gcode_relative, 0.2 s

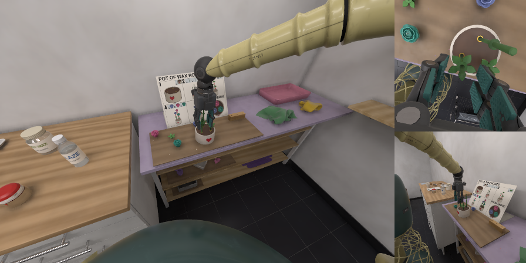R 611 111 147, -1 0 -100, 55 -83 -1, 47. Camera 131 20 528, 72 18 -67, 25 -97 0

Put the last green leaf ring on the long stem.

G91 G1 X0.1 Y0.0 Z0.7 A0.0 B0.0 C0.0 S52.9
